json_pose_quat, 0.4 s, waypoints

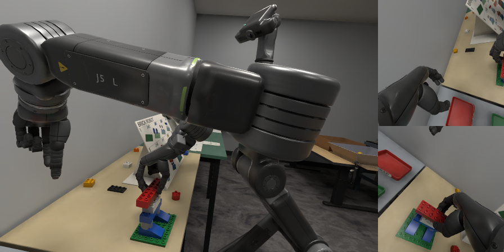R 372 179 118, 0 0 -100, 94 -34 0, 25, tips 16 26 124, 24 66 126, 8 66 125, -10 43 56, -22 42 51. L 558 309 232, 0 0 -100, -51 86 0, 49, tips 15 -14 124, 24 -78 125, 6 -79 125, -10 -40 66, -22 -39 59. Base. Camera 362 688 390, -15 -98 -16, -99 13 10
{"right": {"position": [0.372, 0.179, 0.118], "rotation": [0.002, 0.817, 0.576, -0.001], "gripper": 0.025, "thumb": [0.016, 0.026, 0.124], "index": [0.024, 0.066, 0.126], "middle": [0.008, 0.066, 0.125], "ring": [-0.010, 0.043, 0.056], "little": [-0.022, 0.042, 0.051]}, "left": {"position": [0.558, 0.309, 0.232], "rotation": [0.000, 0.264, -0.964, -0.001], "gripper": 0.049, "thumb": [0.015, -0.014, 0.124], "index": [0.024, -0.078, 0.125], "middle": [0.006, -0.079, 0.125], "ring": [-0.010, -0.040, 0.066], "little": [-0.022, -0.039, 0.059]}, "base": [0.000, 0.000, 0.000]}

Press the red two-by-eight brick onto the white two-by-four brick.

{"right": {"position": [0.371, 0.180, 0.117], "rotation": [0.000, 0.811, 0.585, -0.001], "gripper": 0.011, "thumb": [0.019, 0.064, 0.107], "index": [0.022, 0.047, 0.119], "middle": [0.005, 0.047, 0.116]}, "left": {"position": [0.558, 0.310, 0.231], "ring": [-0.010, -0.040, 0.065], "little": [-0.021, -0.039, 0.059]}}
